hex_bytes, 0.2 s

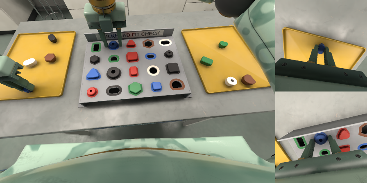R -92 295 333, -1 100 0, 99 1 10, 43. L -381 329 165, 0 100 -1, -99 0 -11, 19. Base. Head -2 66. Camera 358, 0 91 41, 100 0 0

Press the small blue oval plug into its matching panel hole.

800800800800800800959800800800800800800FFF800800800800800
